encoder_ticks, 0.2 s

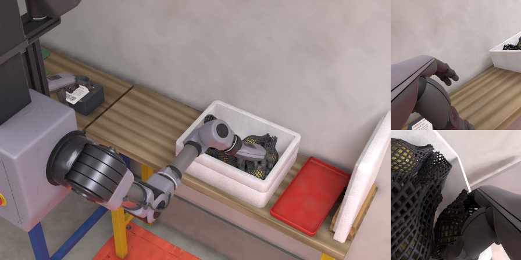R joints 27 -3 66 -47 -70 42, 604 -360 85, -9 -34 -94, 77 -62 16, 56, tips 14 9 124, 24 81 125, 5 79 125, -12 43 56, -28 40 50. L joints -7 20 130 35 -58 3, 479 241 193, 34 -32 -88, -88 21 -42, 82, tips 15 2 124, 25 -95 126, 5 -95 125, -11 -40 66, -27 -38 59. Torso joints 518. Base. Camera -519 -776 1376, 63 36 -69, 53 -85 3
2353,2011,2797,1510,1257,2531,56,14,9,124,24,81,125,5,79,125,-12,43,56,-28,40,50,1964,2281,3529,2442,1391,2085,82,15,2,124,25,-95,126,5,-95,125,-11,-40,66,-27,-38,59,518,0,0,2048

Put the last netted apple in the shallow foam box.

2348,2014,2768,1503,1282,2557,41,15,26,123,23,74,125,5,71,125,-12,43,56,-28,40,50,1964,2281,3529,2442,1391,2085,82,15,2,124,25,-95,125,5,-95,125,-11,-40,66,-27,-38,59,518,0,0,2048
